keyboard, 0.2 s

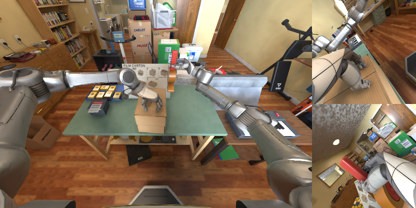R 111 319 685, -100 3 5, 4 -15 99, 16, tips 15 30 134, 25 62 135, 6 61 135, -11 60 131. L -26 458 397, 0 100 0, -100 0 3, 43, tips 14 -23 134, 25 -81 135, 6 -82 135, -12 -84 131. Base. Head 0 46. Camera 1467, 0 72 70, 100 0 0

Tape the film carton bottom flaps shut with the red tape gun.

R> a26 f2 w2 x15 index 0 2 1 ring -1 0 -1 L> f1 s1 z4
